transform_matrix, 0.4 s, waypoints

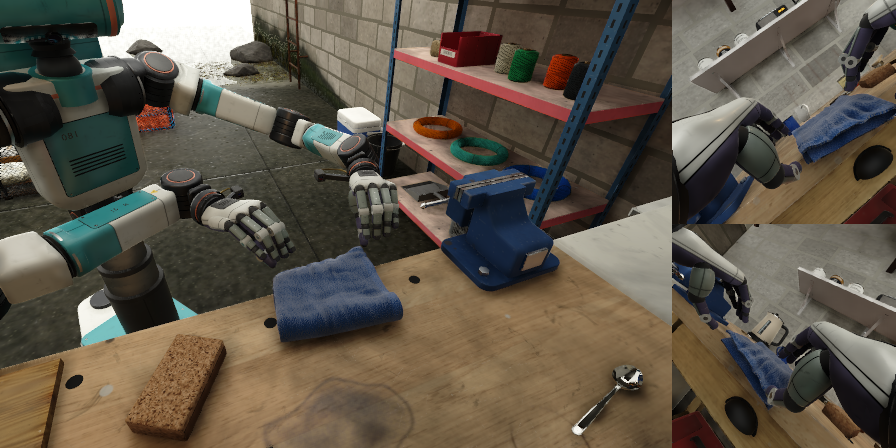R 600 4 190, 76 -4 -64, 64 -3 76, 47, tips 15 17 122, 21 78 123, 4 78 122, -12 79 119, -28 80 107. L 701 121 199, 47 -58 -67, -42 52 -74, 47, tips 15 -17 122, 21 -78 123, 4 -79 122, -12 -79 119, -28 -80 107. Camera 915 -317 566, -44 69 -58, 84 55 2
right matrix: 0.050 0.644 0.763 0.600 0.999 -0.028 -0.042 0.004 -0.005 0.764 -0.645 0.190; gripper: 0.047; thumb: 0.015 0.017 0.122; index: 0.021 0.078 0.123; middle: 0.004 0.078 0.122; ring: -0.012 0.079 0.119; little: -0.028 0.080 0.107
left matrix: -0.777 -0.423 0.466 0.701 -0.629 0.517 -0.580 0.121 0.005 -0.744 -0.668 0.199; gripper: 0.047; thumb: 0.015 -0.017 0.122; index: 0.021 -0.078 0.123; middle: 0.004 -0.079 0.122; ring: -0.012 -0.079 0.119; little: -0.028 -0.080 0.107

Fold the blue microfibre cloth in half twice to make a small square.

right matrix: 0.051 0.646 0.762 0.599 0.999 -0.032 -0.039 0.004 -0.001 0.763 -0.647 0.191; thumb: 0.015 0.016 0.122; middle: 0.004 0.079 0.122
left matrix: -0.778 -0.422 0.466 0.701 -0.629 0.517 -0.581 0.123 0.004 -0.745 -0.668 0.199; gripper: 0.046; thumb: 0.015 -0.016 0.122; middle: 0.005 -0.079 0.123
